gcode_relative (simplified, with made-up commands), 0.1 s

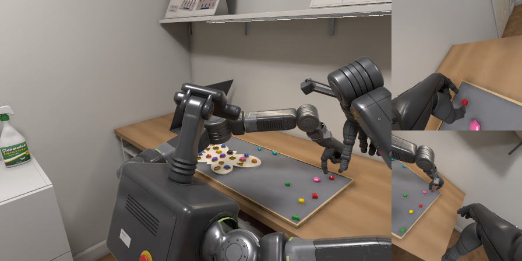R 436 -276 245, 0 0 -100, 100 0 0, 96, tips 15 -12 123, 21 106 124, 4 106 125, -13 107 122, -28 104 102. L 694 -115 45, 0 1 -100, -82 57 0, 22, tips 15 -21 124, 15 -73 126, 7 -43 74, -10 -40 66, -21 -39 59. Base. Camera -215 -515 561, 57 73 -36, 77 -63 -6

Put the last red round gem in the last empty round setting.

T2 G91 G1 X-0.9 Y0.3 Z-3.1 A-0.2 B0.0 C-0.2 S19.5
T2 M100 (thumb) -0.7 -2.9 0.1
T2 M100 (index) 0.1 3.3 0.6
